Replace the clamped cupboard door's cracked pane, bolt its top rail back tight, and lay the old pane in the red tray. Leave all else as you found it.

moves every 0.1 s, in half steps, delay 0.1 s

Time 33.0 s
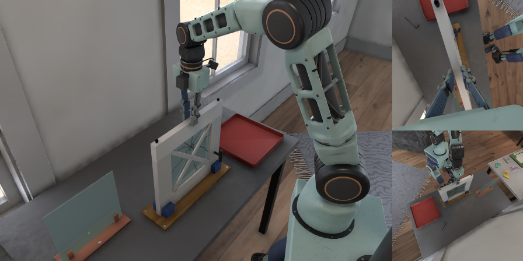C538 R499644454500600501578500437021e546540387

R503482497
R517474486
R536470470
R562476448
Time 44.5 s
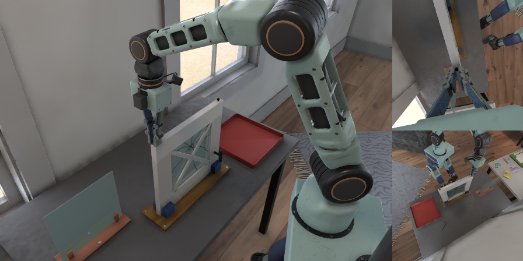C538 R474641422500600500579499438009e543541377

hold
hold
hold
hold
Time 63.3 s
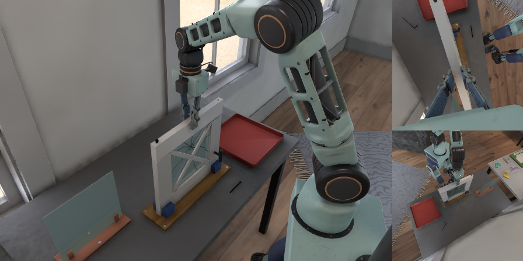C538 R499647454501600500578499437021e543542386

R502496502
R503500503
R503504503
R502506502
R502502502
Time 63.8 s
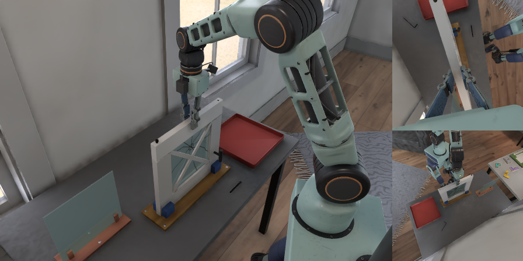C538 R499648454500600499578500437021e543542387

R502498502
R502492500
R502488500
R502488500
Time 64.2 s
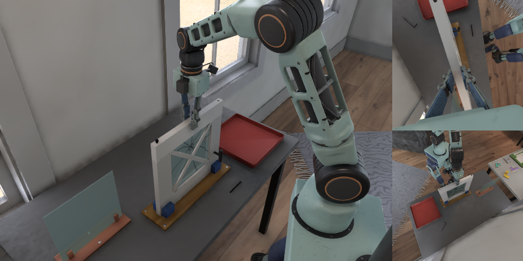C538 R499648454500600500578499437021e543542387

R502488500
hold
hold
R502496502
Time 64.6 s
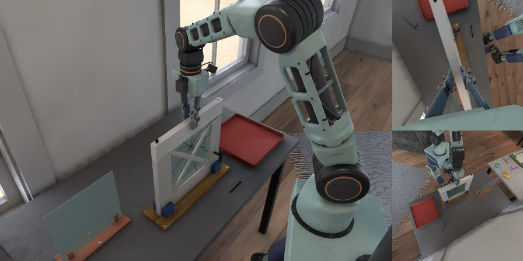C538 R499647454501600500578499437021e543542386

R505500503
R505504503
R502506502
R502502502502500500500
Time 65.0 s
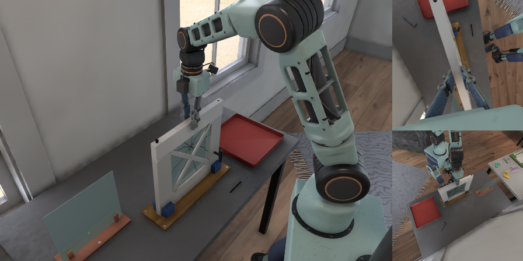C538 R499648454500600499578500437021e543542387

R502498502
R502492502
R500488500
R500486500
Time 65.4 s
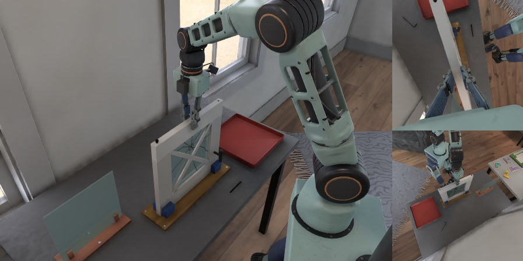C538 R499648454500600499578500437021e544542387

hold
hold
hold
R500490500502500500500
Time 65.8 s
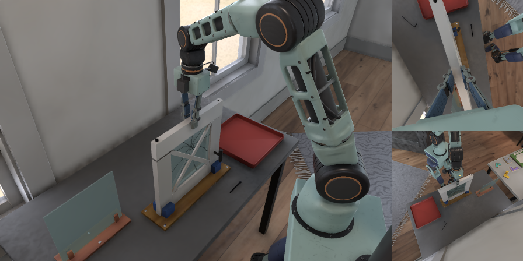C538 R499647454500600499578500437021e544541387

R502488500498500502500
R502486502497500503500
R502486502497500503500
R502486502497500505500
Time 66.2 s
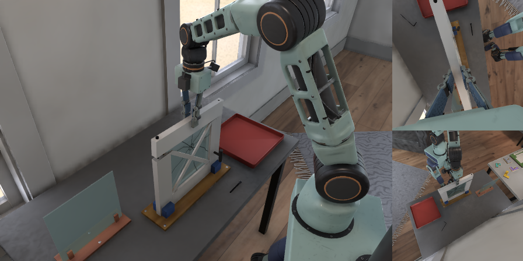C538 R500645454497600496578500437021e544541388

R502484502495500505500
R502484502495500505500
R503486503497500505500
R504486501497500505500
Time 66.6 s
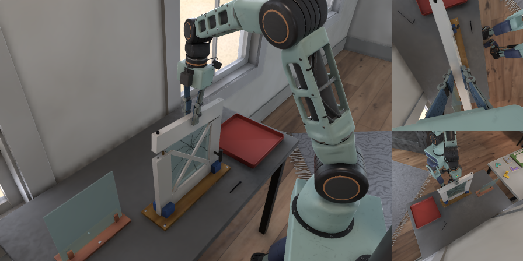C538 R500643455494600492578500437021e546541390

R505486503495500505500
R505484503
R503486503497502503500
R505486503497502505500
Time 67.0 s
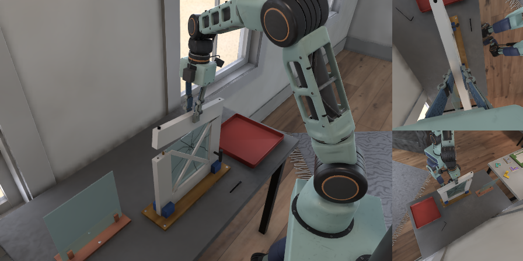C538 R501641456491599488578500437021e547541392

R505486503497500503500
R505486503497500503500
R505486505497502503500
R505488505497500503500
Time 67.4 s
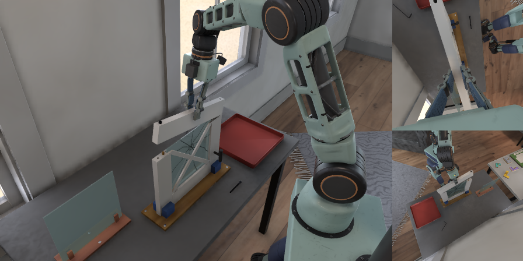C538 R502639457487598484578500437021e548541393

R505488503497500503500
R505488503497502503500
R505488503497500503500
R503492503
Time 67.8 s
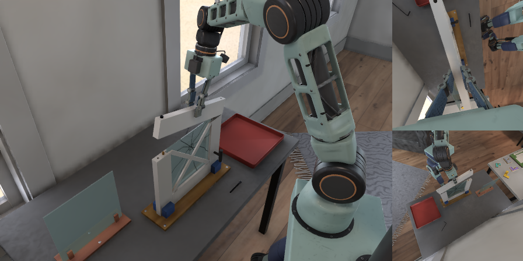C538 R503637457485597481578500437021e548541395

hold
R500498500
hold
hold
R497496495502502498500
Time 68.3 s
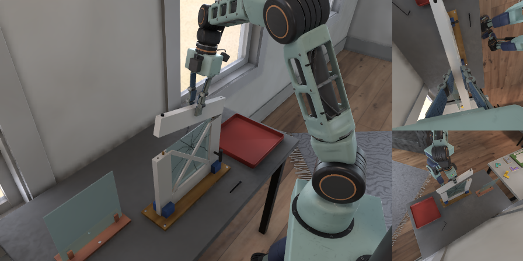C538 R503637458485597481578500437021e548541395

R494494489507502494500
R488490480514500489500
R485488467517498486500
R491490441514500489500
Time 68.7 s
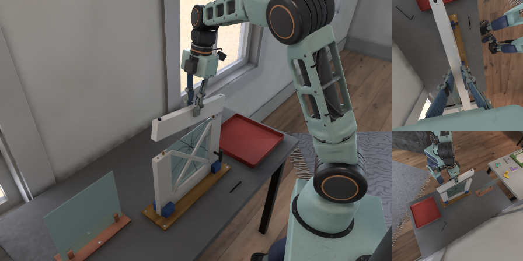C538 R500635453493599491578500437021e549539389

R503494420507500494500
R508496404503500497500
R507498400503500497500
R509502398503498495500
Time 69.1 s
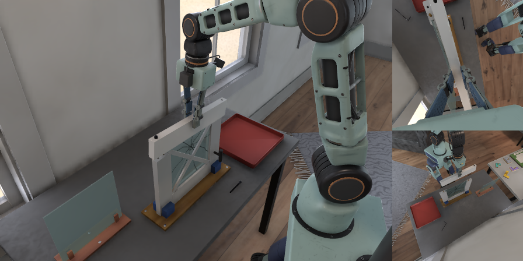C538 R501635434496600497577501437021e563533379

R509506400501498496500
R507524408502500498500
R507546417502500498500
R506570441502500498500
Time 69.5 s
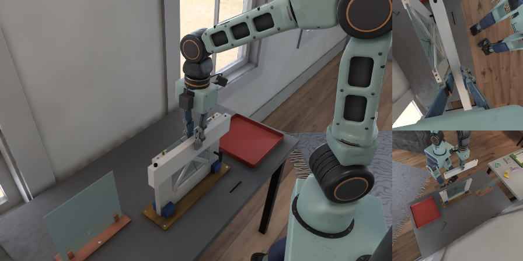C538 R503641413499600500578501437021e573531376

R503588467
R499596488
R500596498
R500596502e416524492
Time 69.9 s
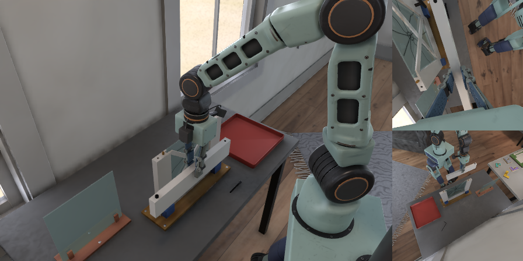C538 R504662409500600500578500437021e560534375

R500598502e413530496
R500598502e416536508
R502598502e420542519
R500596502e423546531
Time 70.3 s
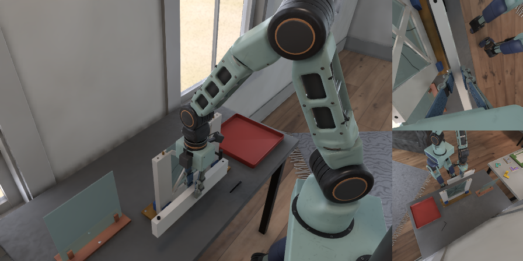C538 R504684409500600500578500437021e541542376

R500596500e427550540
R500592500500500500500e434552547
R500584500e446554551
R498568500e459546546
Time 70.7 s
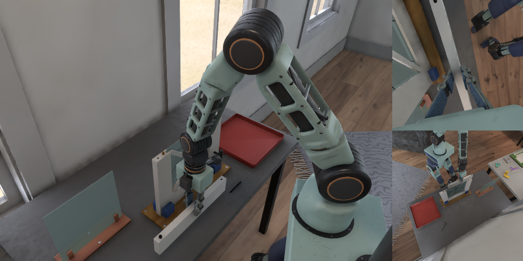C538 R504705409500600500578500437021e525554386

R500552500e473536537
R500534500e483526526
R500520500e490516519
R500508500e496506509
